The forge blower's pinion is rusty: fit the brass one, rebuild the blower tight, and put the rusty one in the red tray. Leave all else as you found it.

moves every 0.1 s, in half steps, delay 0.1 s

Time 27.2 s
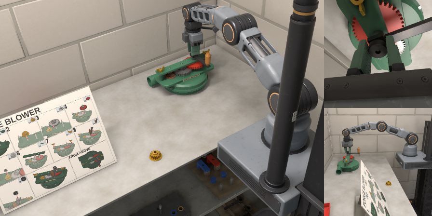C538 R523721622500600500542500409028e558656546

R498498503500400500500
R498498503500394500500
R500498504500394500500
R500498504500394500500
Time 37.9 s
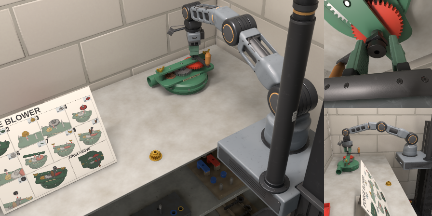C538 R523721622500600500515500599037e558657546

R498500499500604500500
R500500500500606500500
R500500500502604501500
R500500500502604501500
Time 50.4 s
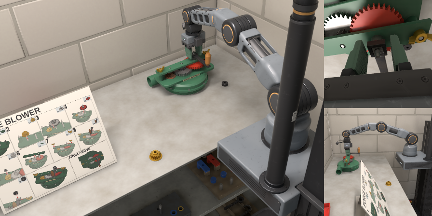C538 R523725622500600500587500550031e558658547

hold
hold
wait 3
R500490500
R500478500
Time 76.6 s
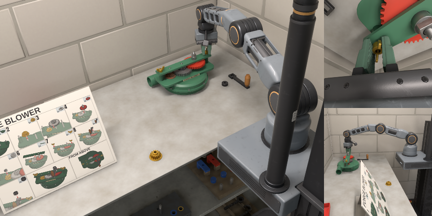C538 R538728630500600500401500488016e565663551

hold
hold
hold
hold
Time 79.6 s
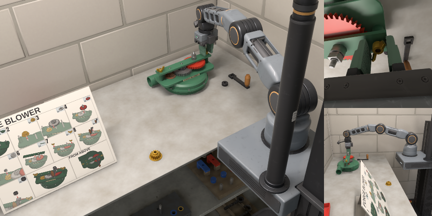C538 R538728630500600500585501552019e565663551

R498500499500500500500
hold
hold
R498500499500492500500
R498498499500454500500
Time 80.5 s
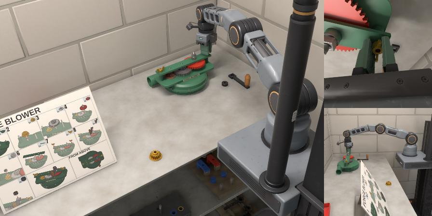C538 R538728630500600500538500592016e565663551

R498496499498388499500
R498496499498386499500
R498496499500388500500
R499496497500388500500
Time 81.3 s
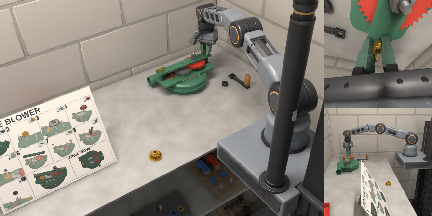C538 R538727630500600500405500532016e564663551

R499498497500474500500
hold
hold
R499488497
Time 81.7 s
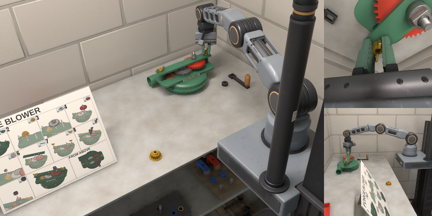C538 R538727630500600500401500512016e564663551

R502480497500504500500
R507478488500522500500
R514486476500542500500
R524502460500568500500
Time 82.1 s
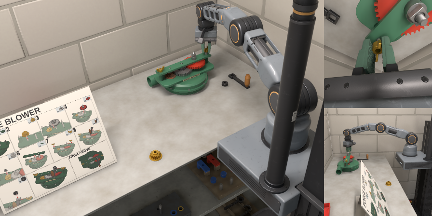C538 R539724629500600500402500522016e565656549

R532516449500588500500
R535526444500596500500
R535532444500598500500
R535538442500600500500
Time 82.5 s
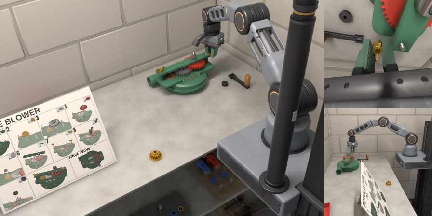C538 R546728618500600500435500576016e569643543

R535540442500602500500
R534542443500600500500
R534544443500598500500
R535548442500600500500
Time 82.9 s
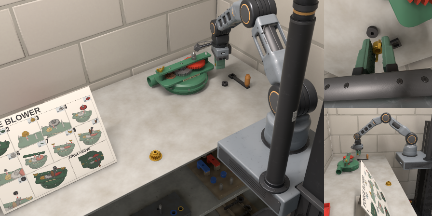C538 R553737605500600500504500600016e572636539

R534550443500600500500
R533556445499596502500
R531558451499586502500
R523552465500562500500
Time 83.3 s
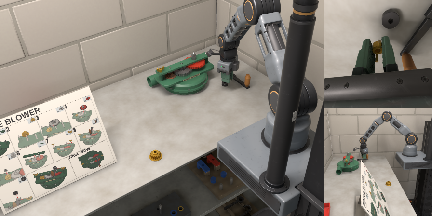C538 R560748593499600500569500573016e574635539

R510540483498532499500
R501528494498512499500
R501518498
R500510500
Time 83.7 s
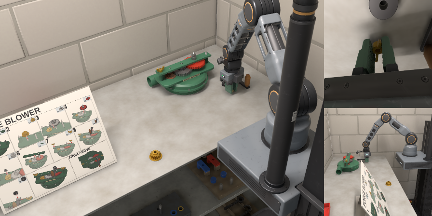C538 R562756589500600499583500555016e574638541

hold
hold
R500502500500500500520
hold
hold
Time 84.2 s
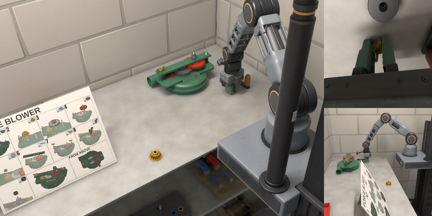C538 R562757589500600500583500555016e574638541

hold
hold
R500498500
R500494500
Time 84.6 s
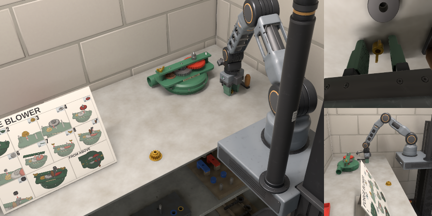C538 R562757589500600499583500555036e574638541

R500478500
R497460501
R486456501500508500500
R468460502500518500500
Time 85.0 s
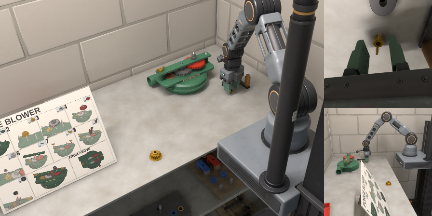C538 R561750589500600499584500554036e574634538

R443460506500532500500
R421456507500546500500
R407456508500554500500
R403456507500556500500
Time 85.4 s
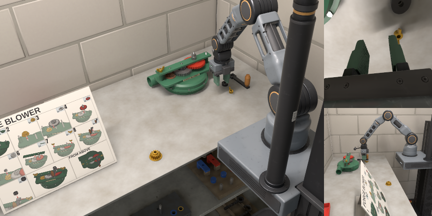C538 R546741591500600500597500526036e568632534

R403458507500556500500
R404460508502556501500
R402460509502556501500
R402460509499556502500
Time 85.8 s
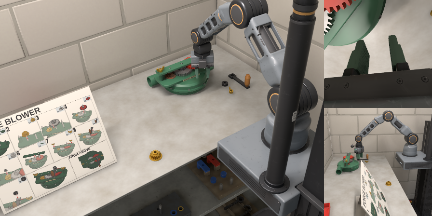C538 R525732593500600500599500484036e559634532

R402462509499558502500
R403464507500558500500
R400464508502558501500
R402466509502558501500
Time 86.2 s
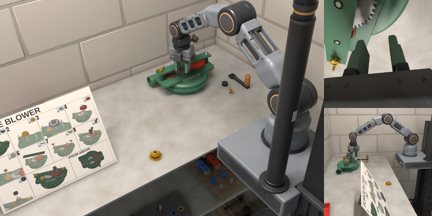C538 R504724595500600500584500445036e550641532

R403468507502558501500
R407472508500554500500
R424482506499542502500
R448492506501530503500
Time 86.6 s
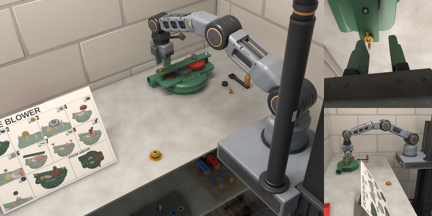C538 R484718596500600500557500418036e540656534

R475496504502516501500
hold
hold
hold
hold
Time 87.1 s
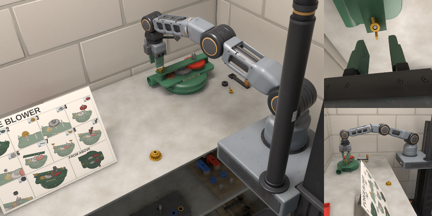C538 R481718597500600500551500414036e538660534

R511514509500502500500
R520530514
R518538513
R508538507
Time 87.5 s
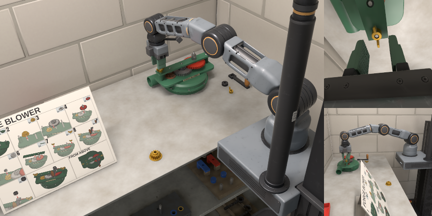C538 R484723599500600500550500414036e539661536

R503534502
R502526501
R500512500
hold
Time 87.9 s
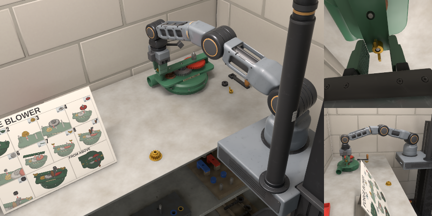C538 R484729599500600500550500414036e539663536

hold
R500500500500502500464
hold
hold
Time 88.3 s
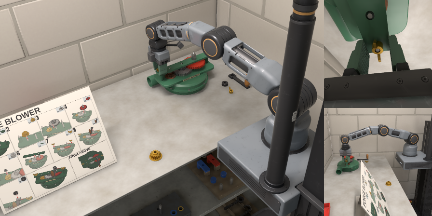C538 R484729599500600500550500413036e539663536

hold
hold
hold
hold
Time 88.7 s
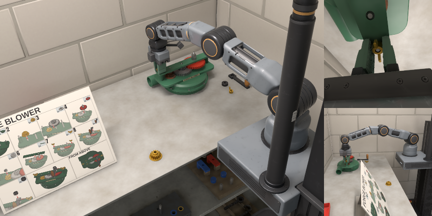C538 R484729599500600500550500413017e539663536

hold
R500498500500456500500
R500498500500412500500
R500498500498396499500
R500498500498394499500
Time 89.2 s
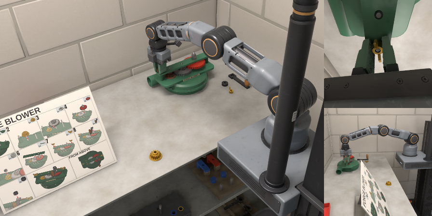C538 R484729599500600500580500440017e539663536

R500498500500394500500
R500498500500394500500
R500498500500394500500
R499498502500394500500
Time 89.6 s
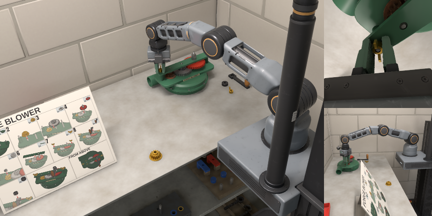C538 R485729599500600500599500514017e539663536

R499498502498394499500
R497498501498394499500
R497498501500394500500
R497498501502394501500
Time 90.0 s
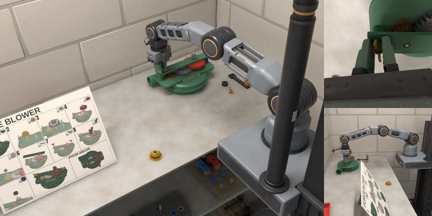C538 R485728599500600499560500580017e539664537

R497498501500394500500
R498498499500394500500
R498498499500394500500
R498498499500392500500
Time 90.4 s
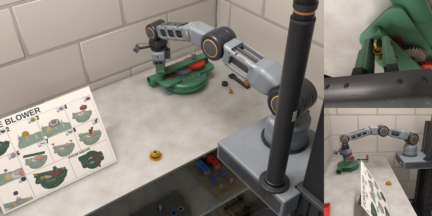C538 R485728599501600500487500599017e539663536

R498498499500394500500
R498498499500394500500
R498498499500394500500
R499498497498394499500
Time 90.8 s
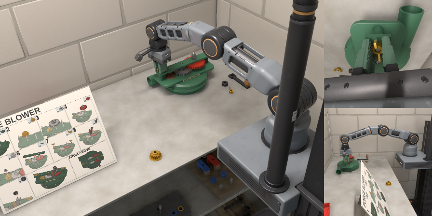C538 R485728599500600500420500561017e539663536

R499498497498394499500
R499498497498394499500
R499498497500394500500
R499498497500400500533
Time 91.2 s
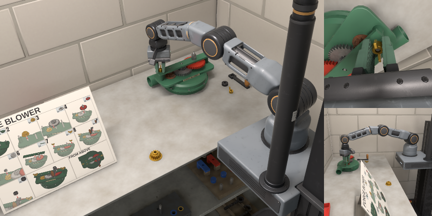C538 R484728600500600500401500487017e539663536

R499498497498436499500
hold
hold
hold
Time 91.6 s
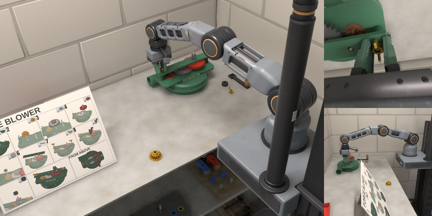C538 R484728599500600500413500451028e539663536

R500502500500500500500
hold
hold
hold
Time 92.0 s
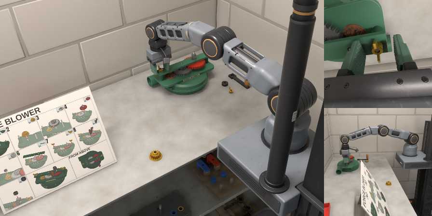C538 R484728599500600500413500451050e539663536

hold
R500500500500544500500
R500500500500588500500
R500500500500606500500
R502500501502606501500
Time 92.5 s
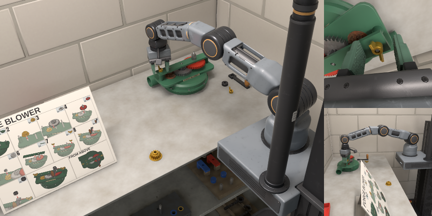C538 R484728599500600500400500500050e539663536

R502500501500608500500
R500500500500608500500
R500500500500608500500
R501500498500606500500
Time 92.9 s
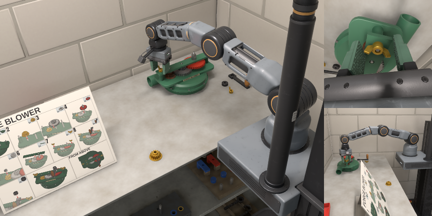C538 R484728599500600500430500571050e539663536

R501500498500606500500
R500500500500608500500
R500500500500608500500
R500500500500606500500
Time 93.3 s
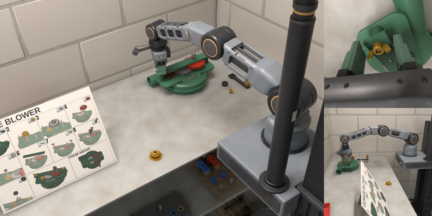C538 R484728599500600500502500600050e539663536

R500500500500606500500
R500500500500608500500
R500500500500606500500
R500500500500606500500
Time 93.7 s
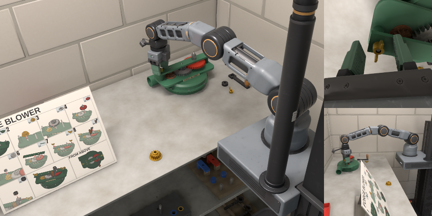C538 R484728599500600499572500569050e539663536

R500500500502608501500
R500500500502606501500
R500498500500606500500
R500498500500608500500
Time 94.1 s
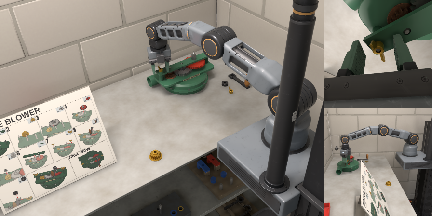C538 R484728599500600500600500498050e539663536

R500500500500608500500
R500500500500606500500
R500500500502606501500
R500500500502608501500
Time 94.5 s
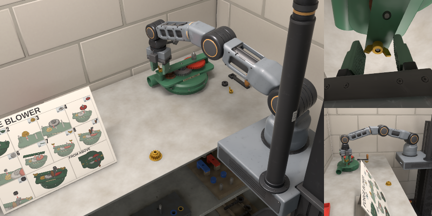C538 R484728599500600500568500427050e539663536

R500500500500608500500
R500500500500606500500
R500500500502606501500
R500498500502598501500
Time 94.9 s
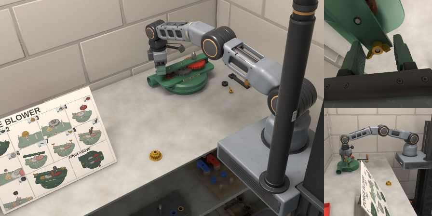C538 R484728599500600500496500400050e539663536

R500500500500562500500
R500500500500524500500
R500500500
R500498500500500500460
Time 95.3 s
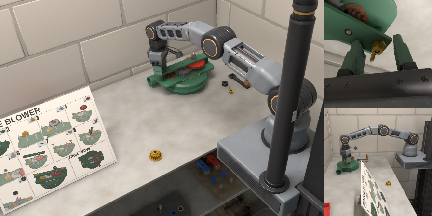C538 R484728599500600501468501405050e539663536

R502500501500500500460
R502500501500500500460
R500500500
R500500500500498500460
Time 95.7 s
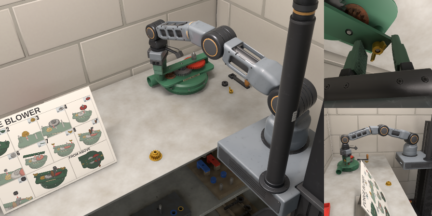C538 R484728599500600500468500405034e539663536

R500500500500498500465
R501500498500500500500
hold
R501500498500494500500
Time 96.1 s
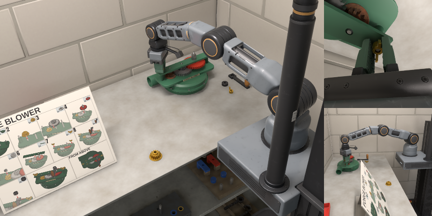C538 R484728599500600501468501405016e539663536

R501498498500456500500
R501498498500416500500
R501498498498396499500
R500498500498392499500
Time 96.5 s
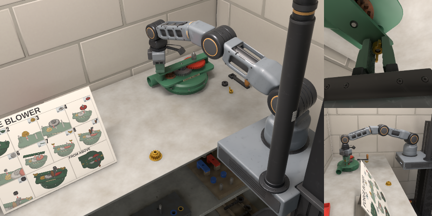C538 R484728599500600500518500402016e539662536

R500498500498392499500
R500498500500392500500
R500498500500392500500
R500498500500392500500
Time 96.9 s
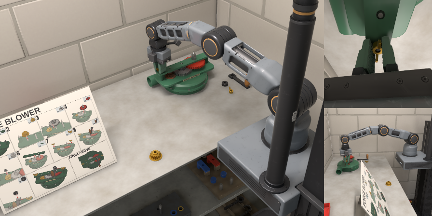C538 R484728599500600500583500444016e539663536

R500498500500392500500
R500498500498394499500
R500498500498394499500
R500498500500392500500
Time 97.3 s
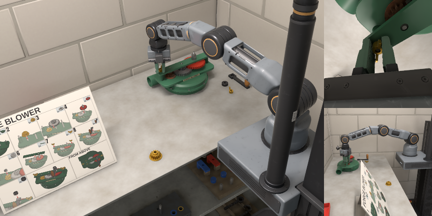C538 R485728599500600500598501520016e539663536

R498498499500392500500
R498498499500394500500
R498498499501394498500
R498498499501392498500
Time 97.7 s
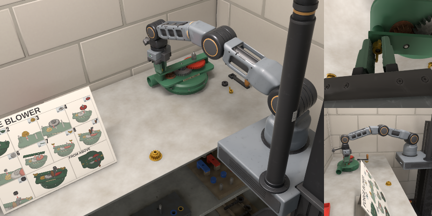C538 R485728599500600500555500584016e539663536

R498498499501392498500
R498498499501394498500
R498498499501394498500
R498498499501392498500
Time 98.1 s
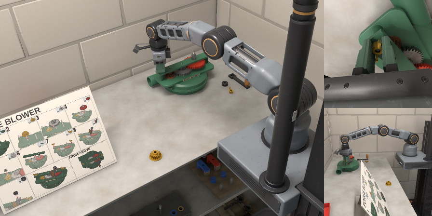C538 R485728599500600500479500598016e539663536

R498498499501392498500
R498498499501392498500
R498498499501394498500
R498498499501394498500
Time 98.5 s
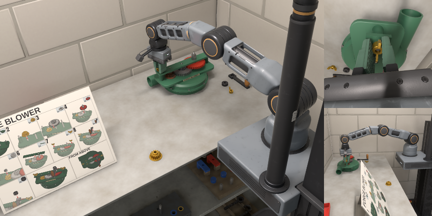C538 R485728599500600500416500554016e539663536

R498498499501392498500
R499498497501392498500
R499498497501392498500
R499498497501400498534
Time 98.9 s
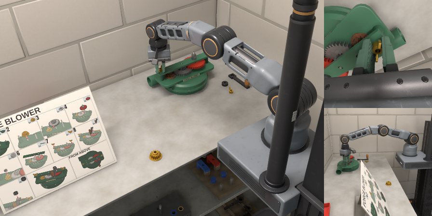C538 R484728599500600500403500477016e539663536

R499498497501438498500
R499498497501476498500
hold
hold
